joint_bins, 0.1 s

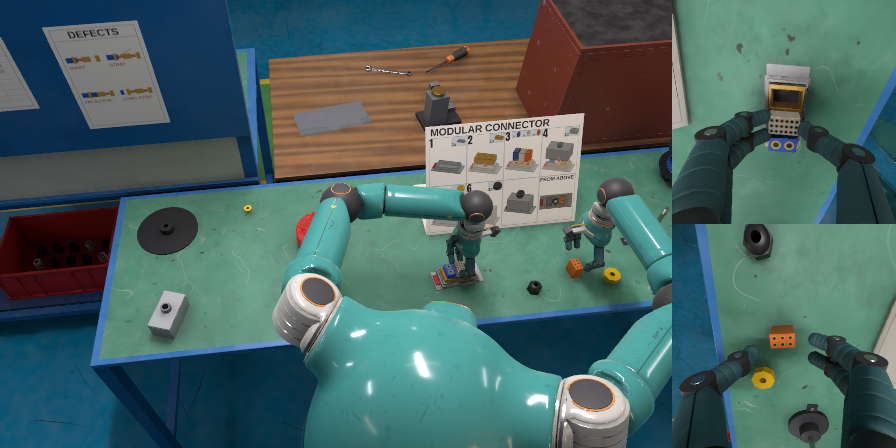R joints 81 45 -67 63 84 -86 -5, 586 -232 76, 1 0 -100, 79 61 1, 53, tips 0 -36 145, 12 35 146, -12 35 146. L joints 79 33 -68 91 -104 90 -69, 453 38 53, 1 1 -100, -79 -62 -1, 27, tips 0 22 145, 12 -22 146, -12 -21 145. Torso joints 482. Base. Camera -396 -25 1221, 57 27 -78, 41 -91 -2

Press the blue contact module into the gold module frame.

128 128 128 128 128 128 128 108 128 128 128 128 128 128 128 128 128 127 128 127 127 127 127 127 24 128 128 128 128 128 128 128 128 128 128 128 128 128
